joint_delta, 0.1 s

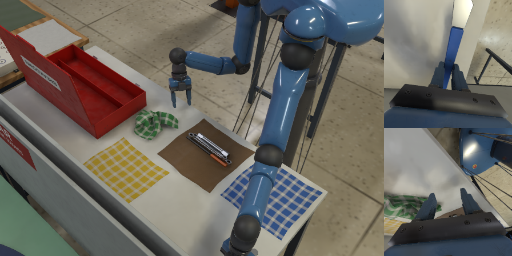R joints 0 -7 122 22 -113 -79, 379 -139 38, 1 34 -94, -100 3 0, 59. L joints 53 35 69 4 -96 -29, 444 680 59, 14 7 -99, -40 91 1, 22. Torso joints 687. Base. Camera 756 1179 1305, -21 -66 -72, -96 28 3

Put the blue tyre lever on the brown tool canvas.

L481429625507448450478 B500500500
